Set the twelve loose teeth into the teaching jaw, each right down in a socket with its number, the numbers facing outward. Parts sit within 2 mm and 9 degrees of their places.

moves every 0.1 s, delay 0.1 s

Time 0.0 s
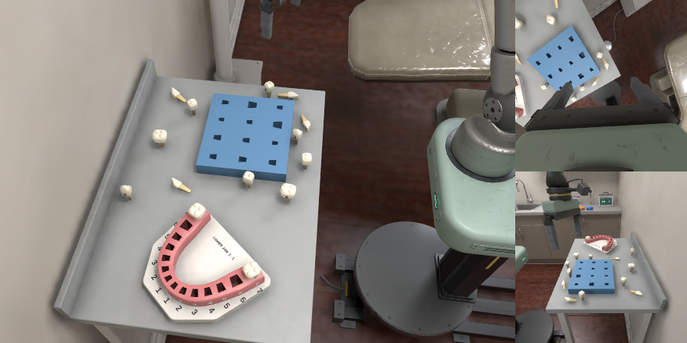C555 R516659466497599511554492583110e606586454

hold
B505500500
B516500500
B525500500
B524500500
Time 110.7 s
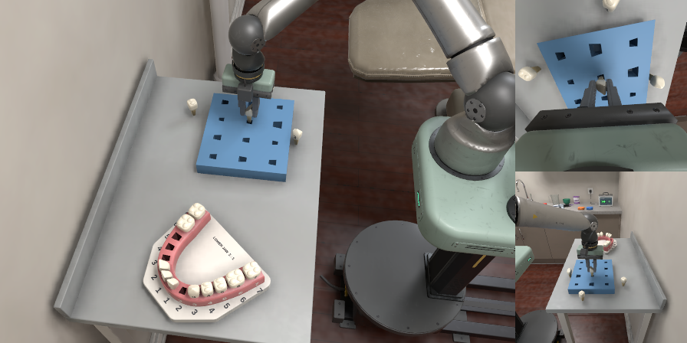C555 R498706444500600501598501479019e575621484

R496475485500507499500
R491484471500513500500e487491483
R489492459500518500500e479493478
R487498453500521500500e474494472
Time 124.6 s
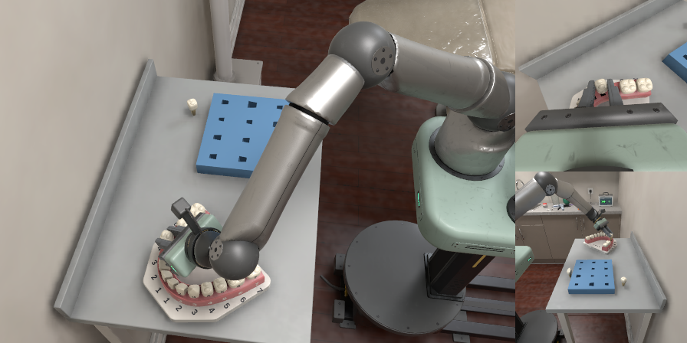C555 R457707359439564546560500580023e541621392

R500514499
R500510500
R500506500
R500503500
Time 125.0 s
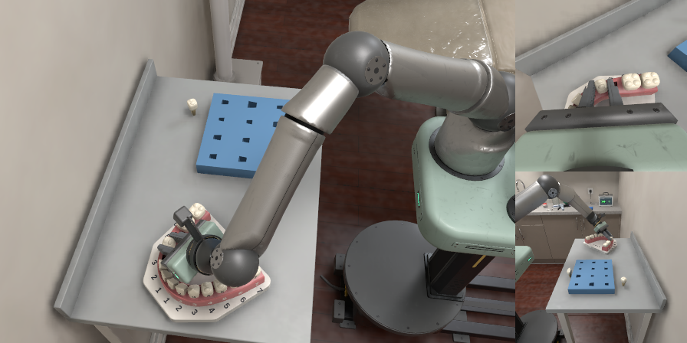C555 R457711359439564546560500580023e540624391

hold
hold
R500500500500500500510
R500500500500500500507
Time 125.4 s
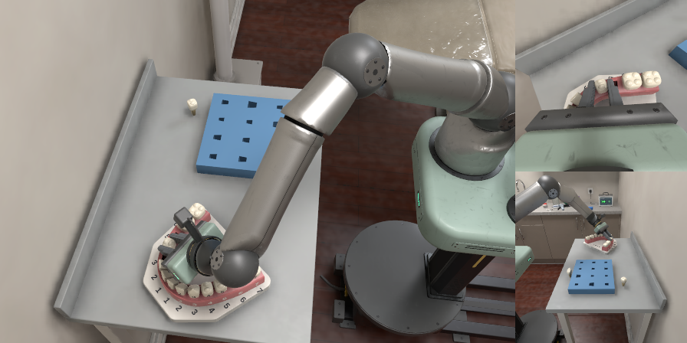C555 R457711359439564546560500580033e540624391

hold
hold
hold
hold
R502493499
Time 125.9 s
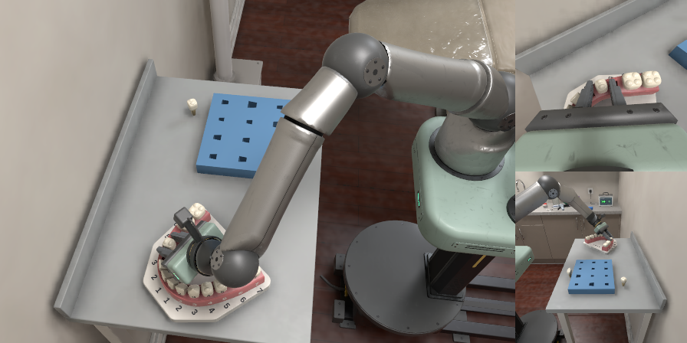C555 R457711359439564546560500580030e540624391

R504484498
R505475498e506487506
R506472501500499499512
R506477512500495498500
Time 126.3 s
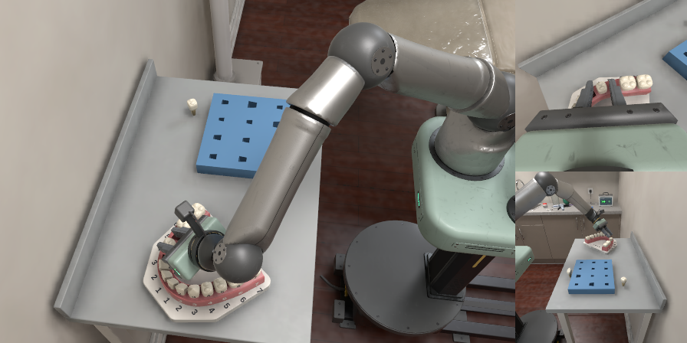C555 R459702358439564546560500580040e543618393

R505484524499492497500
R503494538499489496500
R503502547499486496500
R503505552499485496500
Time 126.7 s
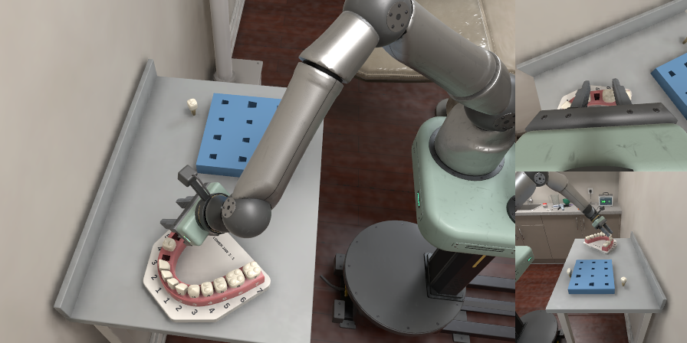C555 R461698374435568534545498589042e549606408

R503505553499485496500
R503505552499484496500
R503504553499484496500e519486541
R503504553499484497500
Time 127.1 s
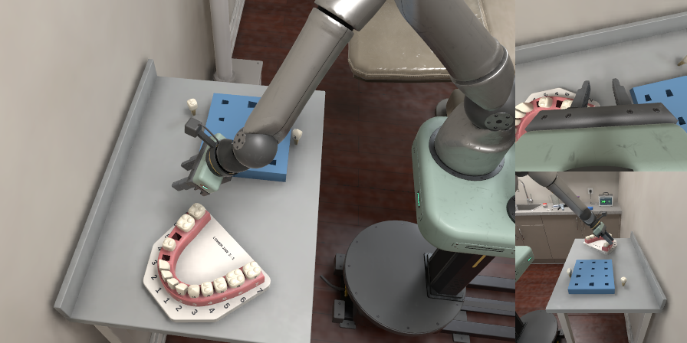C555 R463700398433572517522497597042e558598426

R502505552499484498500
R502505552499484499500
R503505553499484499500
R503505553499484499500
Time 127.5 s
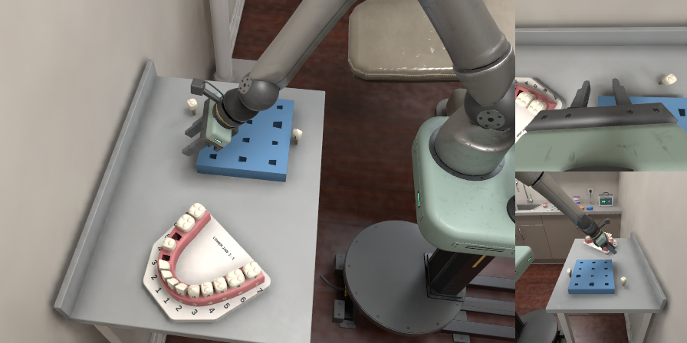C555 R464703421433574499497498600042e565596442

R502505552499484500500
R502504553499484501500
R503504552499484501500
R502505548499485501500
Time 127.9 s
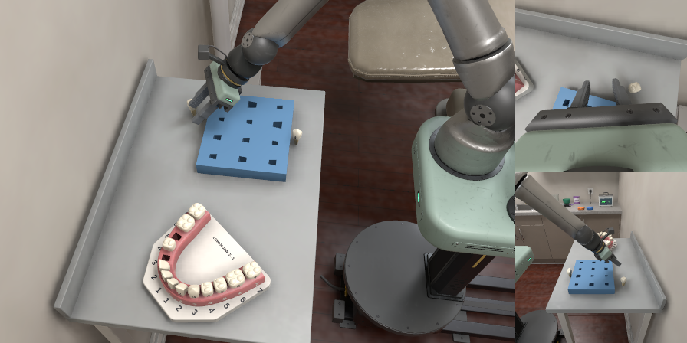C555 R466705447435573480470499595042e571601460

R501506543499487502500
R500506532499490502500
R499506521499494501500
R497506509500497500500
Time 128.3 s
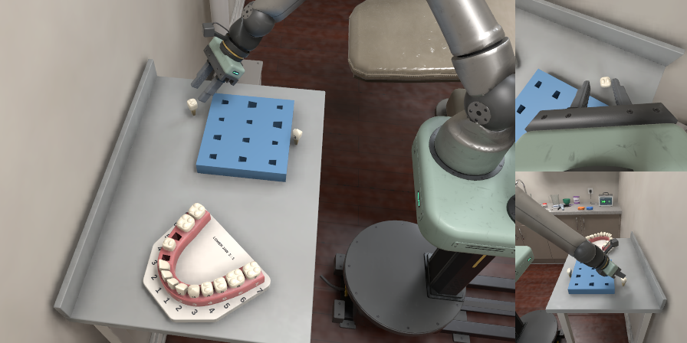C555 R466708460437572470457500590042e573608471

R497505502500499500500
hold
hold
hold
R499503499
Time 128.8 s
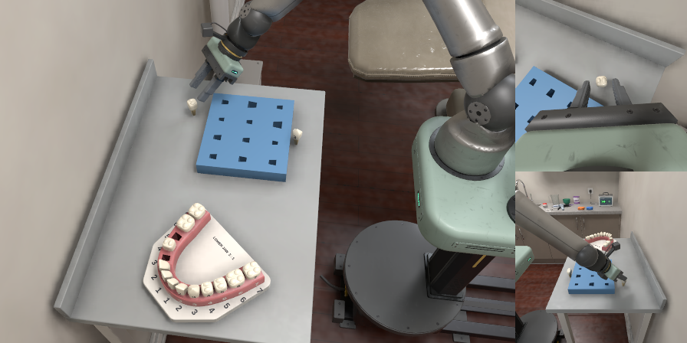C555 R465708460437572470457500590042e572609471

R497506499
R494510497
R492513496
R492514496
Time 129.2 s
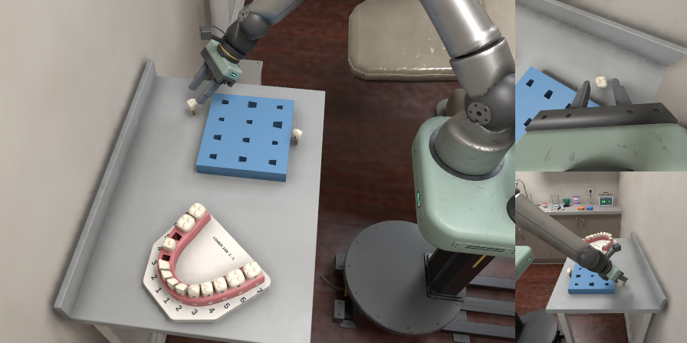C555 R463713459437572470457500590042e569613472

R494512497
R496508498
R497505499
R498503499
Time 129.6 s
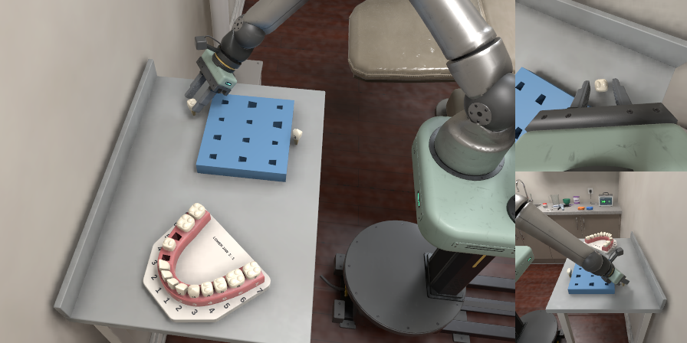C555 R461717458437572470457500590042e566616473

hold
hold
R500499500500501500480
hold
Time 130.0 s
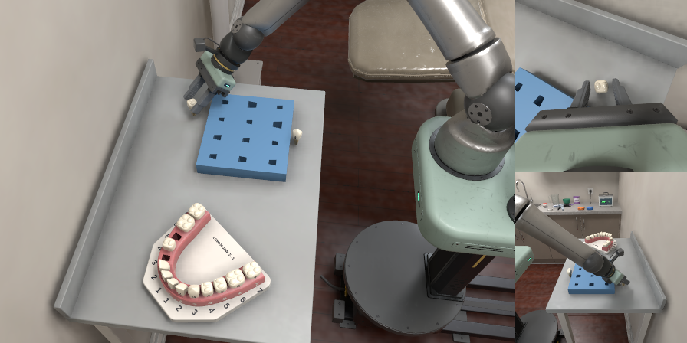C555 R460717458437572470457500590025e566616473

R500500500
hold
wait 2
R500492499500499500497
R500485497
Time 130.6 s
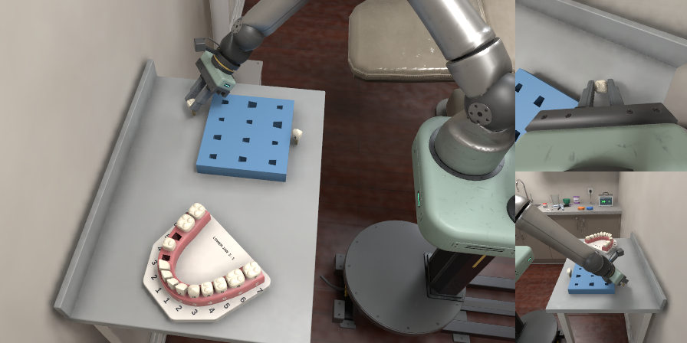C555 R460717458437572470458500591024e567615472

R500480487500498500500
R500479476500496500500
R500482463501493499500
R501487453501491499500
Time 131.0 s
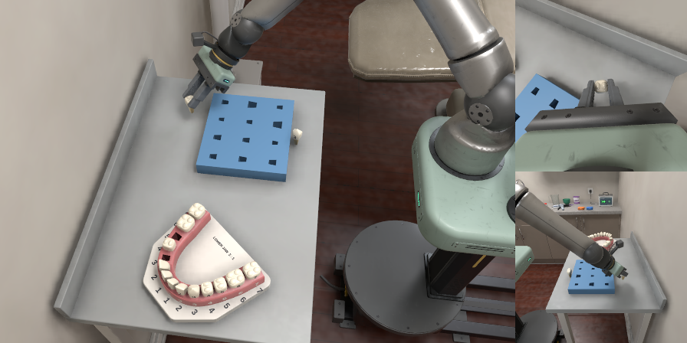C555 R460708450439572468453500588024e567608465

R500490448500491499500
R500491446500490499500
R501492445500490499500
R501491445500490500500
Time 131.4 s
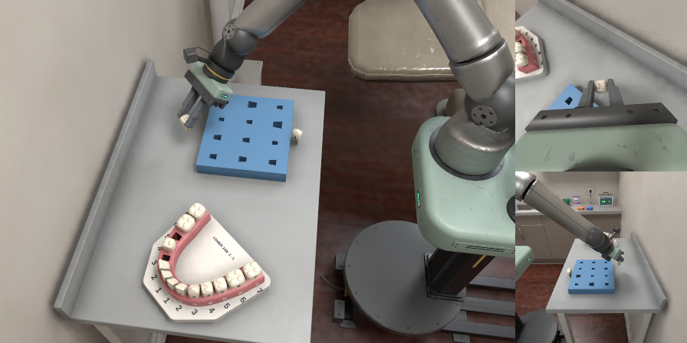C555 R460703426445573459440500580024e563604454

R500491446500490500500
R500492446499490500500
R500491446499490500500
R500490446499491500500e491499479
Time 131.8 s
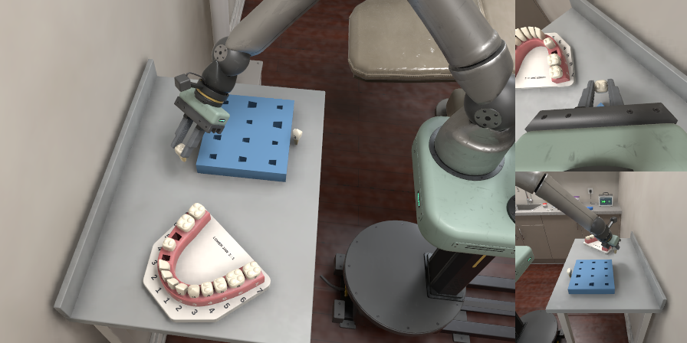C555 R460700402452573451429500570024e559602444

R500491445499491500500e491500479
R501492447499490500500e490502478
R501493449499490501500e490503479
R500496453499491501500e490505481
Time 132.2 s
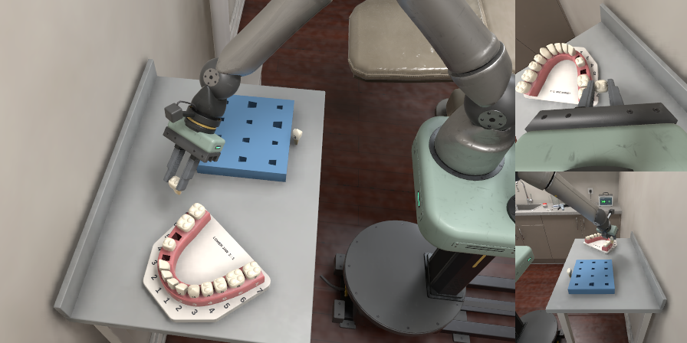C555 R461695375461572443418501557024e555603435

R500503463499493501500e489508486
R500510473499496500500e489510492
R500514486500498500500e490511499
R500514494e492509502
